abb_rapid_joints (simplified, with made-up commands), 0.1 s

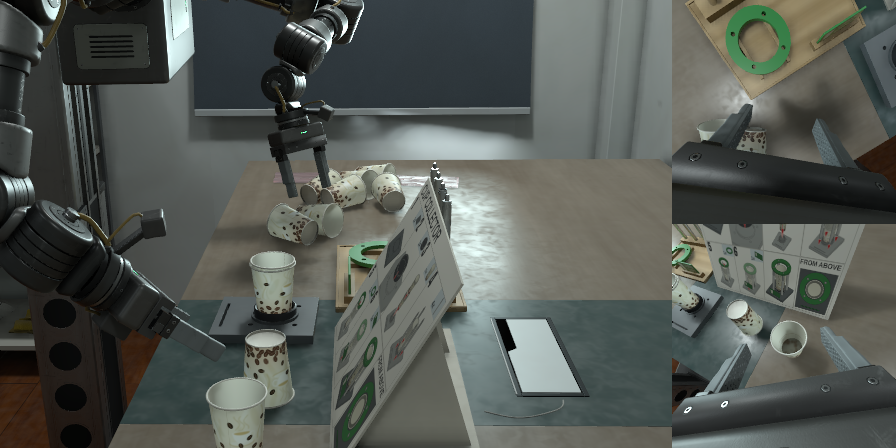R joints 23 97 -118 81 54 33 -101, 217 -669 186, 65 36 -67, 50 -87 2, 92. L joints 73 11 -107 124 -73 -42 -30, 359 38 153, 22 -23 -95, -74 -67 -1, 80. Torso joints 845. Base. Camera 352 -1556 625, 4 94 -33, 100 -4 -1
T_ROB_R: MoveAbsJ [23.0,96.9,-118.3,81.3,54.2,32.7,-101.3], v10, fine, tool0;
T_ROB_R: g_MoveTo 92.0;
T_ROB_L: MoveAbsJ [73.0,10.6,-107.5,123.6,-72.6,-42.0,-29.6], v10, fine, tool0;
T_ROB_L: g_MoveTo 79.6;
Set_torso [845.0];
Set_base [0.0,0.0,0.0];

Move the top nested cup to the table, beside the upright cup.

T_ROB_R: MoveAbsJ [23.0,97.3,-118.0,81.8,53.8,32.7,-101.6], v20, fine, tool0;
T_ROB_L: MoveAbsJ [76.6,16.8,-110.5,122.0,-69.3,-33.3,-33.0], v400, fine, tool0;
Set_torso [843.6];
